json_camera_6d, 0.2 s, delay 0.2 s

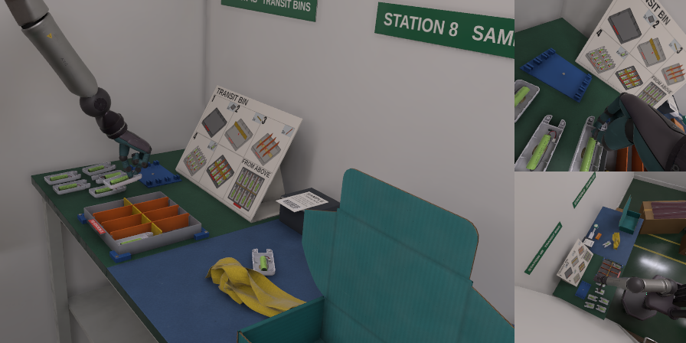R -341 5 1504, -11 94 33, 85 -8 51, 0, tips 15 37 124, 17 51 125, 7 43 65, -10 41 58, -21 40 53. Base. Camera 651, 5 -93 -37
{"arm": {"position": [-0.341, 0.005, 1.504], "rotation": [-0.508, -0.337, 0.792, 0.854, -0.078, 0.515], "gripper": 0.000, "thumb": [0.015, 0.037, 0.124], "index": [0.017, 0.051, 0.125], "middle": [0.007, 0.043, 0.065], "ring": [-0.010, 0.041, 0.058], "little": [-0.021, 0.040, 0.053]}, "base": [0.000, 0.000, 0.000]}

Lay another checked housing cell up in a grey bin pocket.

{"arm": {"position": [-0.340, 0.004, 1.499], "rotation": [-0.509, -0.337, 0.792, 0.854, -0.077, 0.515], "gripper": 0.000, "thumb": [0.015, 0.043, 0.122], "index": [0.018, 0.046, 0.123], "middle": [0.007, 0.044, 0.064], "ring": [-0.010, 0.041, 0.058], "little": [-0.021, 0.041, 0.052]}, "base": [0.000, 0.000, 0.000]}
